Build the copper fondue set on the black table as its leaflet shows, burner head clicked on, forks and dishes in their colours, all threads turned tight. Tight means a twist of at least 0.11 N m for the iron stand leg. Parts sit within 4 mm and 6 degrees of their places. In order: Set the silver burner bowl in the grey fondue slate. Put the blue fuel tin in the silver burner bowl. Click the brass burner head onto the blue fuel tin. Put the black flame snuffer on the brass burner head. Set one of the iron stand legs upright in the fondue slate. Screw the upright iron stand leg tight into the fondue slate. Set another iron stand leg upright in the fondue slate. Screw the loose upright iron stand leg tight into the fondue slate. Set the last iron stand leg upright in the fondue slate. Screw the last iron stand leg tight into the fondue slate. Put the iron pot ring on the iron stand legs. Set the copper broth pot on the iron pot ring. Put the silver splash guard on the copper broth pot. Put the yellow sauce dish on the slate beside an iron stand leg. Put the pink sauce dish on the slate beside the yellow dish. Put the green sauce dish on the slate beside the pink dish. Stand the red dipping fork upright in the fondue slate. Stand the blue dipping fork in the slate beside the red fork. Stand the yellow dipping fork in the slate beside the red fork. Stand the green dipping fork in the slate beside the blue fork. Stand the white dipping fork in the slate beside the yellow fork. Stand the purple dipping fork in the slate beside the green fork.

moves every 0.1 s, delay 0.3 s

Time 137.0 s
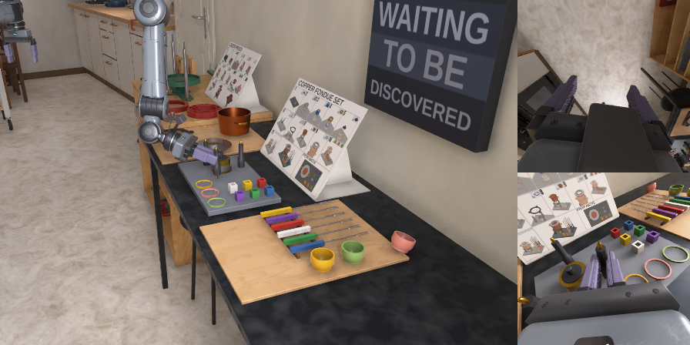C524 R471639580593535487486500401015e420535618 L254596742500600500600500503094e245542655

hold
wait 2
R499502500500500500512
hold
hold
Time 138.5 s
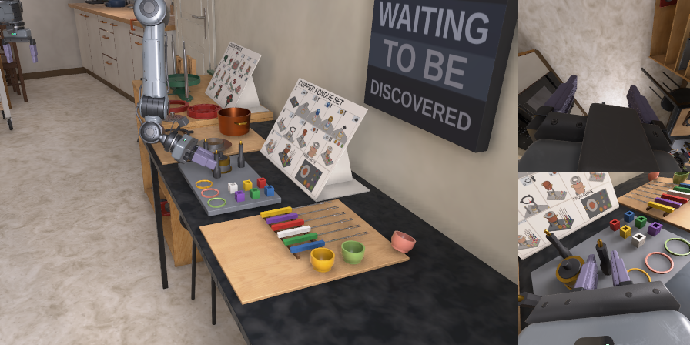C524 R471641580586550488486500401027e429528621 L254596742500600500600500503094e245542655

R499500500504499527500e516465483
R500500500504499527500e511469481
R500499500504499527500e507475484
R499500501504500527500
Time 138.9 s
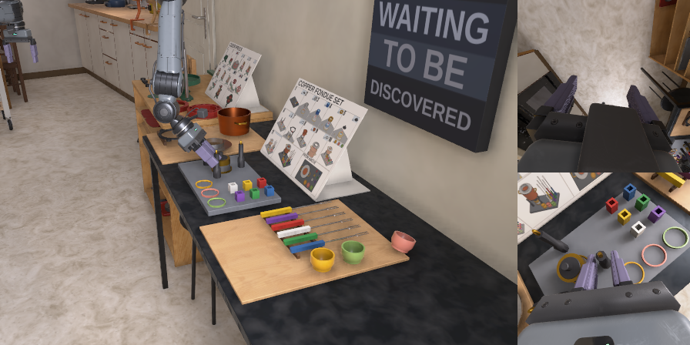C524 R471641580560580491486500401027e439512616 L254596742500600500600500503094e245542655

R500500500504500527500e499492491
R500500501504500527500
R500498498502488520500e493508493
R499499501500467510500e495504493
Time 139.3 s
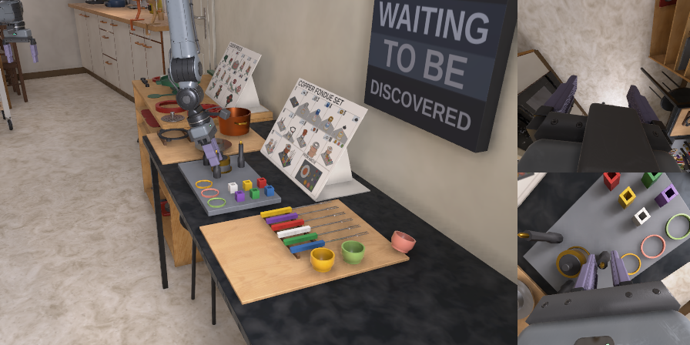C524 R470641580523597497487500401027e440505611 L254596742500600500600500503094e246542655

R499500499499454503500e498499495
R500500500500450500500
R500500500500449500500e500500500
R500500500500449500500
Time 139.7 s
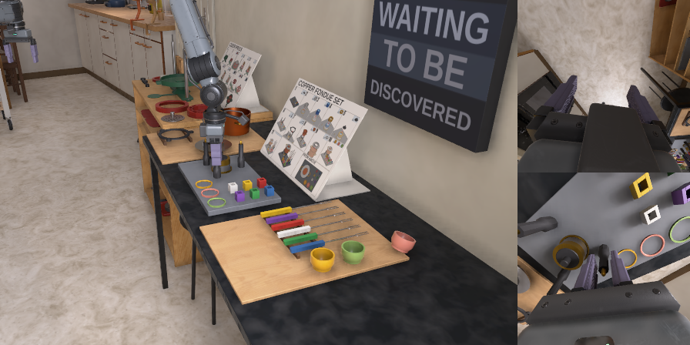C524 R470641580500600500519500402027e438507608 L254596742500600500600500503094e245542655

R500500500500449500500e500500499
R501500501500449500500
R500500499500449500500e500500500
R500500500501449500500
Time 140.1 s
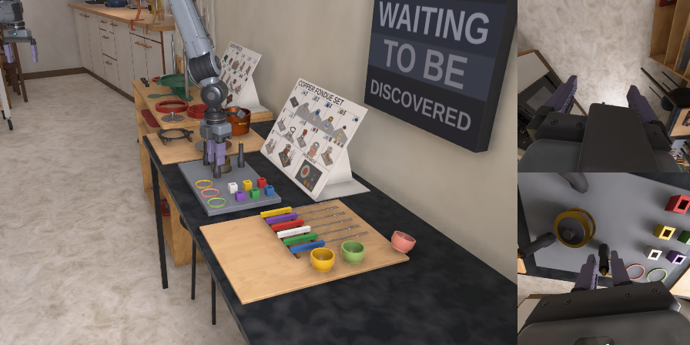C524 R470641579500600500583500444027e438507609 L254596742500600500600500503094e245542655

R500500499500449500500e500499499
R500500501500448500500
R500500500500448500500
R500500501500449500500e500502503
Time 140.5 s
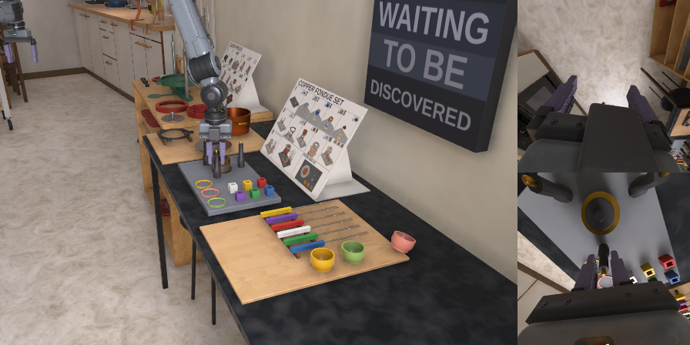C524 R470641579500600500598500519027e438507609 L254596742500600500600500503094e245542655

R500500500500450500500
R500500500500449500500
R500500501500460500500
R500500500500482500500
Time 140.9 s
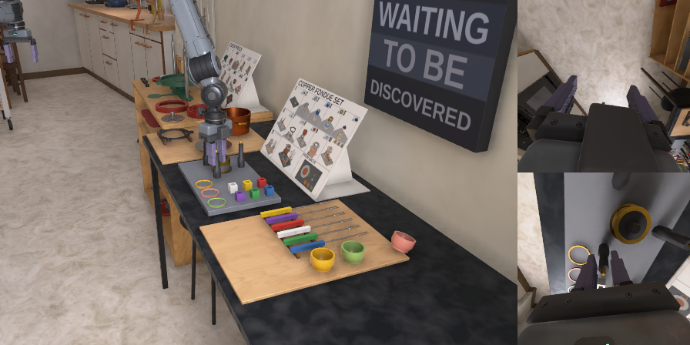C524 R470641580500600500556500583027e438508610 L254596742500600500600500503094e246542655

hold
hold
R500500501500500500500
hold
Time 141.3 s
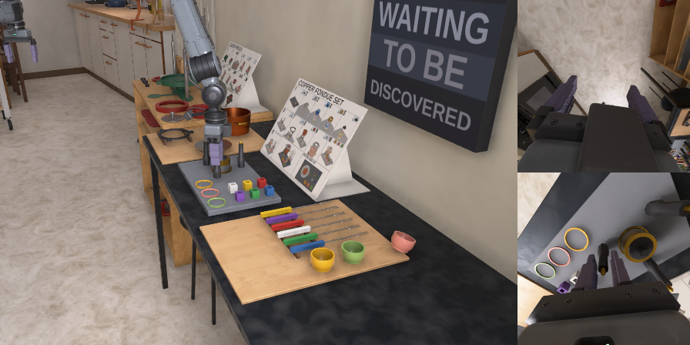C524 R470641580500600500513500599027e438509612 L254596742500600500600500503094e246542655

hold
hold
hold
R500500500500500500481
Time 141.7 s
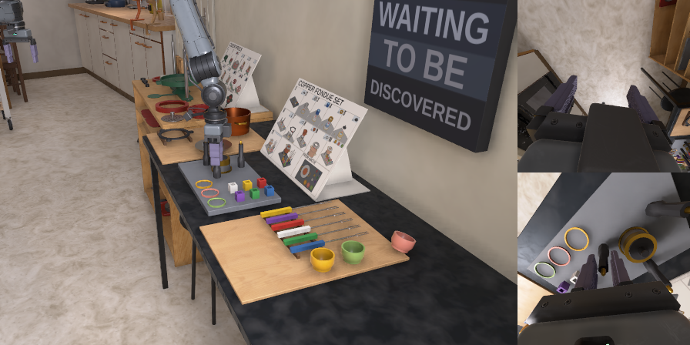C524 R470641580500600500513500599027e439509612 L254596742500600500600500503094e246542655

hold
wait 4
R500500500500505500500
R500500500500525500500
R500500500500546500500
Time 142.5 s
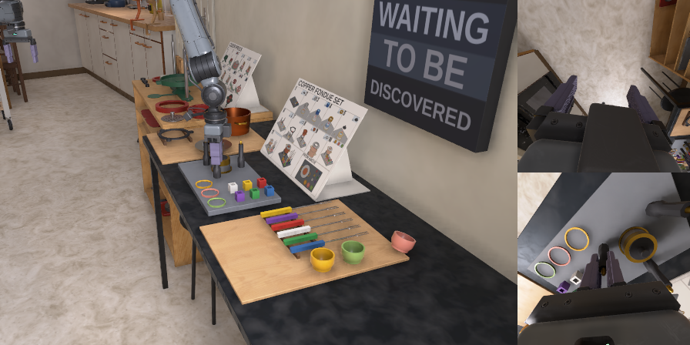C524 R470641580500600500513500599016e439509612 L254596742500600500600500503094e246542655

R500500500500555500500
R500500500500556500500
R500500500500557500500
R500500500500557500500
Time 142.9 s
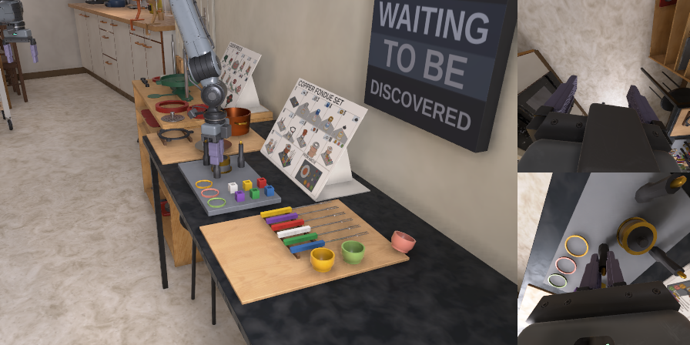C524 R470641580500600500558500582016e438507609 L254596742500600500600500503094e246542655

R500500500500557500500
R500500500500557500500
R500500500500557500500
R501500500500557500500
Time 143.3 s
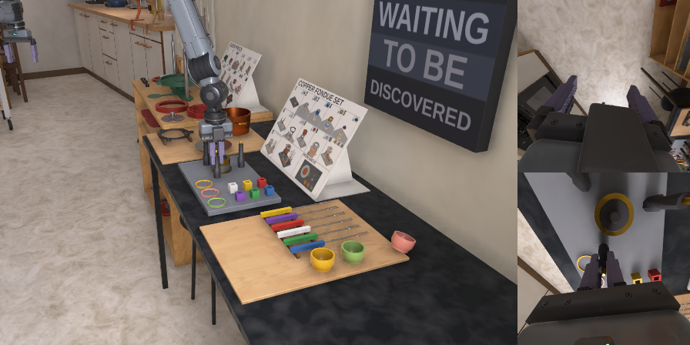C524 R470641580500600500600500508016e437506606 L254596742500600500600500503094e246542655

R501500500500557500500
R501500500500557500500
R501500500500557499500
R501500500500557499500
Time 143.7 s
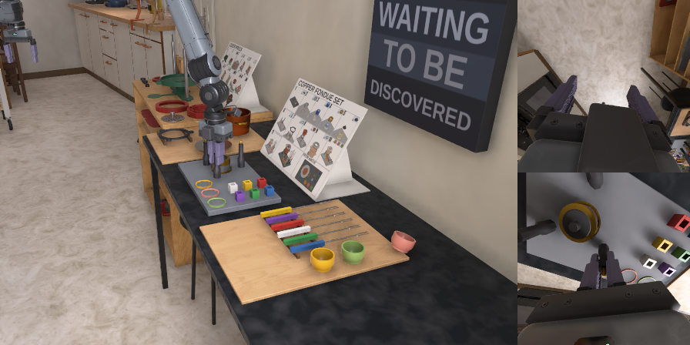C524 R470641580500600500570500429016e436505603 L254596742500600500600500503094e246542655

R501500500500557500500
R501500500500557500500e499500498
R501500500500557499500
R501501500500557500500
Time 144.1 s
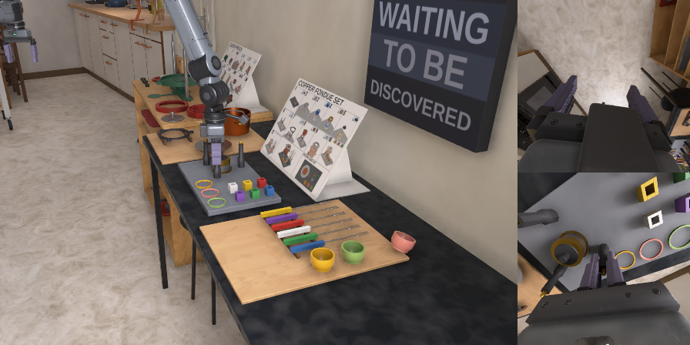C524 R470641580500600500490500401016e435505601 L254596742500600500600500503094e246542655

R501501500500557500500
R501501500500557500500
R501501500500557500500
R501501500500557500500
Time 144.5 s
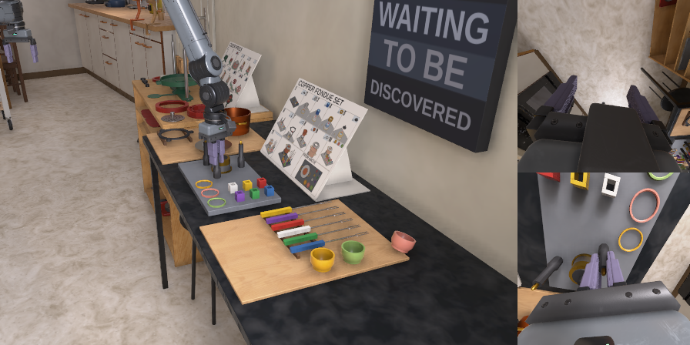C524 R470641580500600500417500444016e434505599 L254596742500600500600500503094e245542655

R501501500500557500500
R500501500500557500500
R500501500500557500500
R500501500500558500500
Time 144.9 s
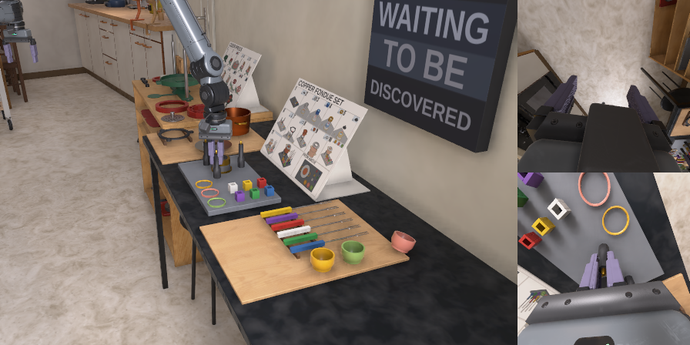C524 R470641580500600500404500528016e432506596 L254596742500600500600500503094e245542655

R500501500500557500500
R500501500500557500500e494506497
R500501500500557500500
R500501500500557500500
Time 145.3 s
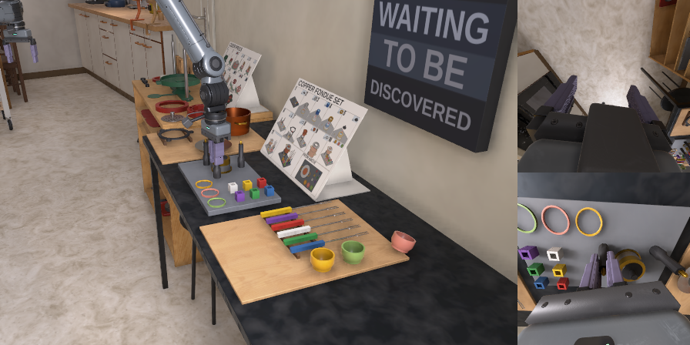C524 R470641580500600500461500592016e428508594 L254596742500600500600500503094e245542655

R500501500500557500500
R500501500500557500500
R500501500500557500500
R500501500500553500500
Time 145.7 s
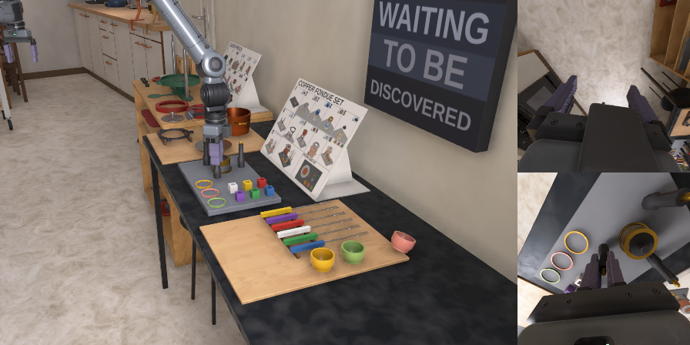C524 R470641580500600500546500589016e425512592 L254596742500600500600500503094e245542655

R500501500500532500500
R500501500500511500500
hold
hold
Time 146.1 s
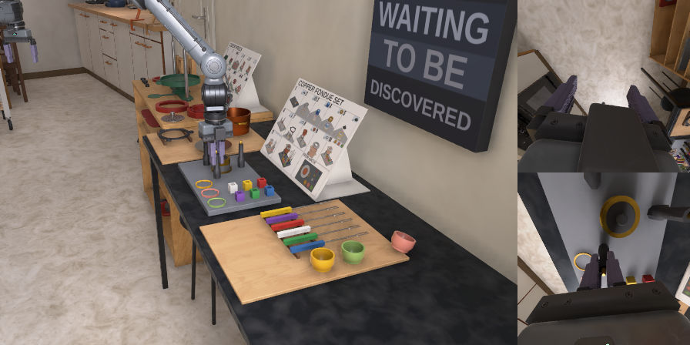C524 R470641580500600500596500529016e421516592 L254596742500600500600500503094e245542655

hold
R500501500500499500510
R500501500500499500509
hold
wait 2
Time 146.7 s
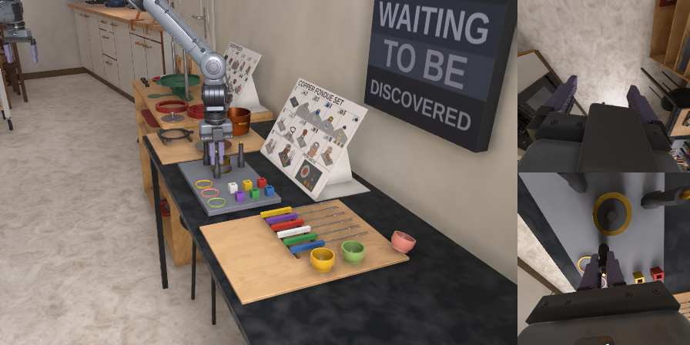C524 R470641580500600500597500525016e421516592 L254596742500600500600500503094e245542655

hold
R501500501500487500500
R500500501500463500500e502497500
R500499500500447500500
R499500499500443500500
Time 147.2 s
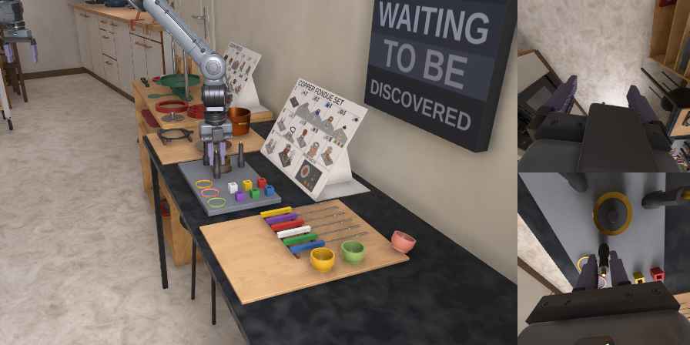C524 R470641580500600500596500528025e421516592 L254596742500600500600500503094e245542655

R500500500500443500500
R500500500500442500500
R500500500500443500500
R500500500500443500500
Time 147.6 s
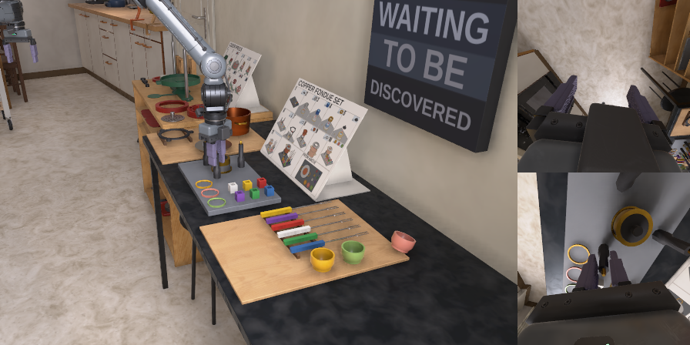C524 R470641580500600500548500587025e424513592 L254596742500600500600500503094e246542655

R500500500500443500500
R500500500500443500500
R500500500500443500500
R500500500499443500500
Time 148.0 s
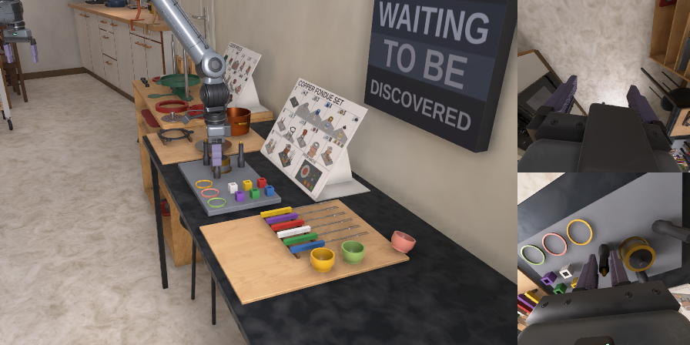C524 R470641580500600500463500593025e428509594 L254596742500600500600500503094e246542655

R500500500500443500500
R500500500500442500500
R501500500500442500500
R500500500500443500500
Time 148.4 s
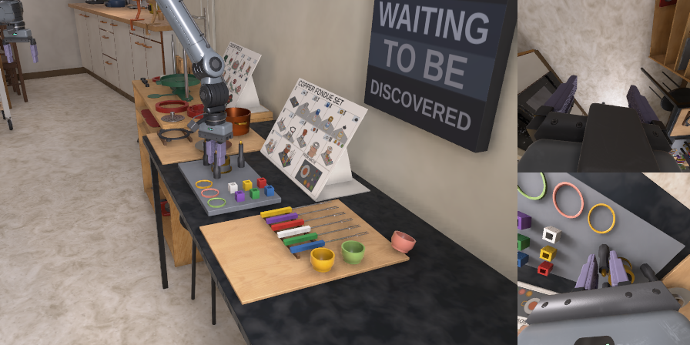C524 R470641580500600500405500531025e431507596 L254596742500600500600500503094e246542655

R500500500500443500500
R500500500500443500500
R500500500500443500500
R500500500500443500500
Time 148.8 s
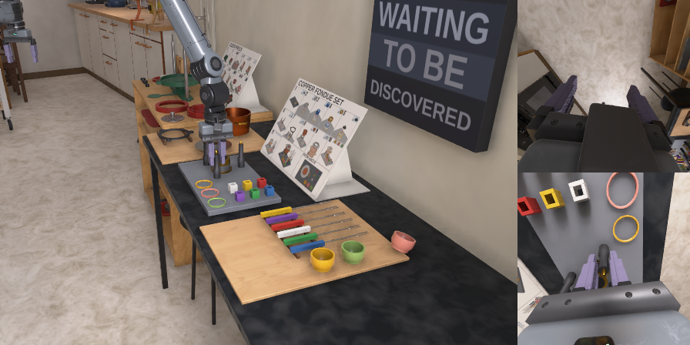C524 R470641580500600500416500446025e433506598 L254596742500600500600500503094e245542655

R500500500500443500500
R500500500500443500500
R500500500500443500500
R500500500501442500500
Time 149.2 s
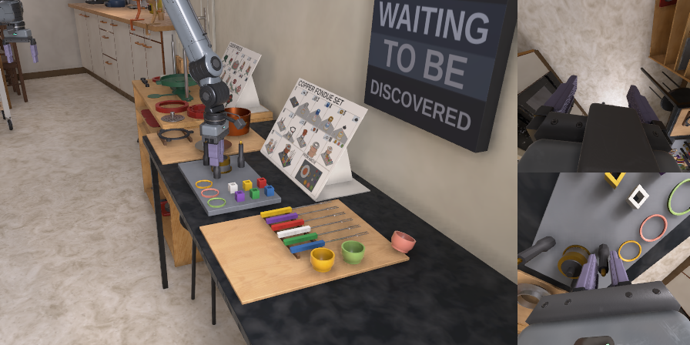C524 R470641580500600500489500401025e435506601 L254596742500600500600500503094e245542655

R500500500501442500500
R500500500500443500500
R500500500500443500500
R500500500500443500500
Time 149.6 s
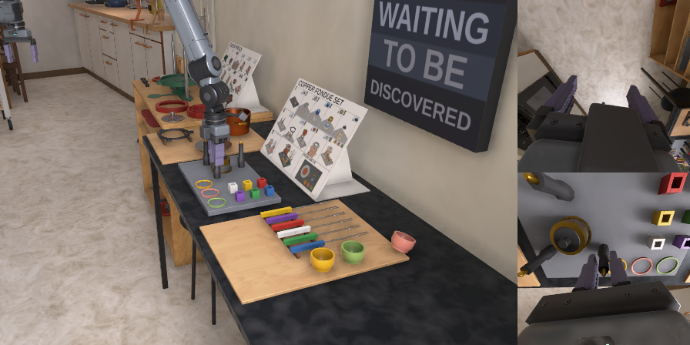C524 R470641580500600500570501429025e436506603 L254596742500600500600500503094e245542655

R500500499500443500500
R500500500500442500500e504503509
R500500500500442500500
R500500501500443500500
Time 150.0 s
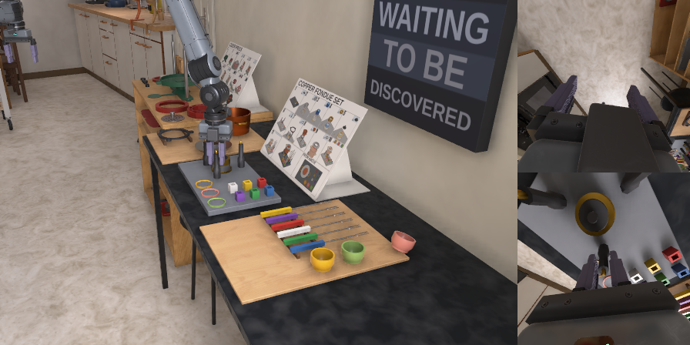C524 R470641580500600500600500508025e437506605 L254596742500600500600500503094e246542655

R500500500500457500484
R500500500500479500500
hold
hold
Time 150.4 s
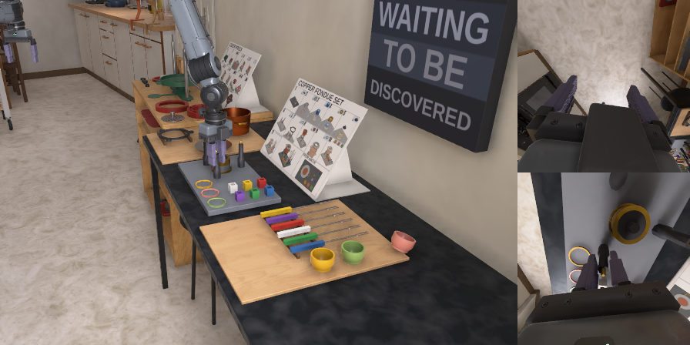C524 R470641580500600500559500581025e438508609 L254596742500600500600500503094e245542655

hold
hold
R500500500500514500500
R500500500500537500500
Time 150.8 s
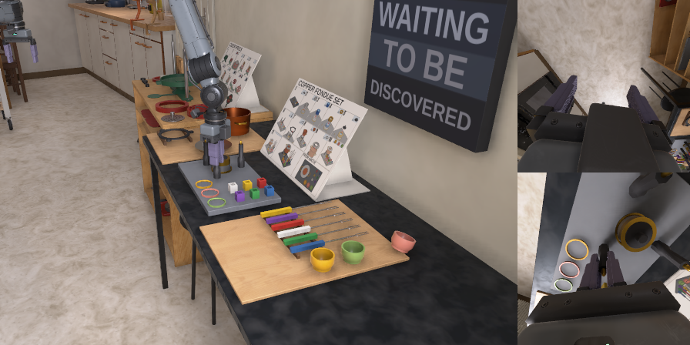C524 R470641580500600500550500586016e438508609 L254596742500600500600500503094e245542655

R500500500500552500500
R500500500500557500500
R500500500500558500500
R500500500500557500500
